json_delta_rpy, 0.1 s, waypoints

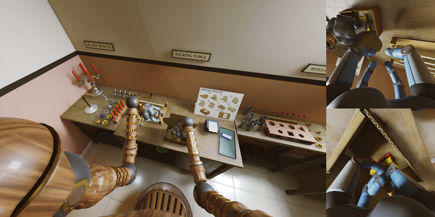R 620 8 819, 12 18 -98, -3 98 18, 37, tips 0 -12 165, -25 0 113, -1 44 185, 16 0 147. L 630 212 1023, 34 -41 -85, -55 65 -53, 44, tips 0 32 179, 32 0 179, 0 -31 179, -32 0 179. Base. Camera 112 20 1755, 64 16 -75, 24 -97 0

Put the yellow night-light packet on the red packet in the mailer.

{"right": {"position": {"x": 0.3, "y": -0.6, "z": -2.1}, "rotation": {"roll": -0.4, "pitch": -0.3, "yaw": -0.3}, "grip": 0.12, "thumb": {"thumb_x": 0.0, "thumb_y": 3.7, "thumb_z": -2.8}, "index": {"index_x": -0.5, "index_y": 0.0, "index_z": 0.6}, "middle": {"middle_x": -0.8, "middle_y": -9.4, "middle_z": -3.0}, "ring": {"ring_x": 3.7, "ring_y": 0.0, "ring_z": -4.1}}, "left": {"position": {"x": 0.1, "y": 0.0, "z": 0.0}, "thumb": {"thumb_x": 0.0, "thumb_y": 0.2, "thumb_z": 0.0}, "index": {"index_x": -0.4, "index_y": -0.2, "index_z": -0.7}, "middle": {"middle_x": 0.0, "middle_y": -0.1, "middle_z": 0.0}, "ring": {"ring_x": -0.3, "ring_y": -0.1, "ring_z": -0.1}}, "base": {"forward": 0.1, "left": -0.3, "turn_left": -0.1}}
